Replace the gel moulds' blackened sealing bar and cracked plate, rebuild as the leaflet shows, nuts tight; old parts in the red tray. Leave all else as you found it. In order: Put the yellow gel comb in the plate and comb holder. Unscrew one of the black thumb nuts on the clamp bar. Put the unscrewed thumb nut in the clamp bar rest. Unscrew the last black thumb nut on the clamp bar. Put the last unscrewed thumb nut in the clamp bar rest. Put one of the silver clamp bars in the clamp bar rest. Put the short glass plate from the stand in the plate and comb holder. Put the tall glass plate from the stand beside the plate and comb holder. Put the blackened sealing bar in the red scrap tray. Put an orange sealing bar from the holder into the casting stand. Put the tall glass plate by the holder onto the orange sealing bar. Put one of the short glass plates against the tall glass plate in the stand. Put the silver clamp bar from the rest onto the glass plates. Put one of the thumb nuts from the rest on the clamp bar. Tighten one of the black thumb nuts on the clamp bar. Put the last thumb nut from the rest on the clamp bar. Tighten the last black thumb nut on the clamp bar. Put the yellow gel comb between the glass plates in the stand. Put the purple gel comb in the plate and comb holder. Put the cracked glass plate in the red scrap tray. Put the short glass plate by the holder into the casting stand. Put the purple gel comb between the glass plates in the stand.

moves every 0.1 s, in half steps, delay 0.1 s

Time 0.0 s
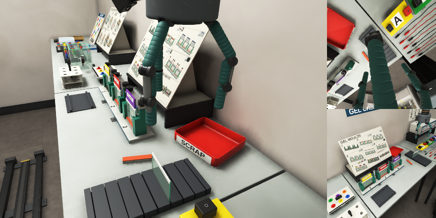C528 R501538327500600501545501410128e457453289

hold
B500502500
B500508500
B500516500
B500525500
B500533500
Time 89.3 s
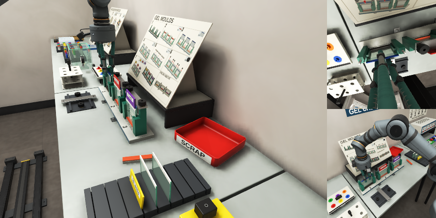C528 R432572472500600501583501445026e405471426

R501500498
hold
R500500500500500500474
hold
hold
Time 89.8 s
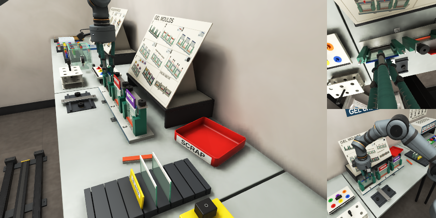C528 R432572472500600501583501445021e405471426

hold
hold
hold
hold
hold
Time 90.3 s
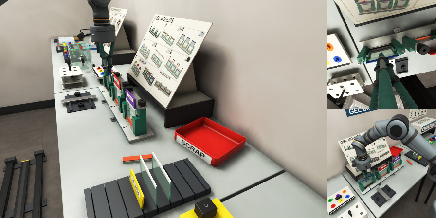C528 R432572472500600501583501445006e405471426

R500496500
R500486500
R500472500
R500458500
R500450500
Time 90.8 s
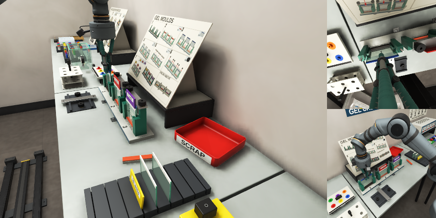C528 R432566472500600501583501445006e404469425

R500446500
R501444498
R501436485
R503430467
R504438436
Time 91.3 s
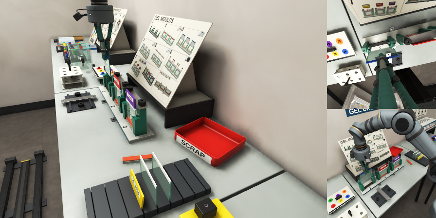C528 R432549469500600502583501445006e402462419

R507452410
R510470396
R511484390
R512498388497502501500
R516504389
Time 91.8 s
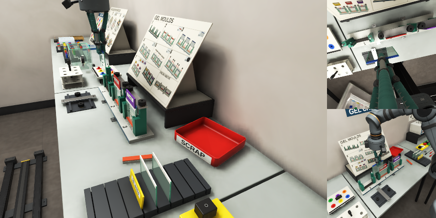C528 R435542442501600502583501444006e399451397

R520508389
R524512390
R528514391
R533512395
R539512397
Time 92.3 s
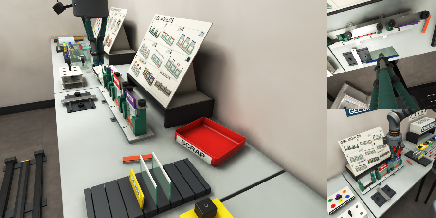C528 R442545412501600502583500444006e400447378

R544514399497502501500
R550514401
R555512405
R560512408
R566514410501502498500
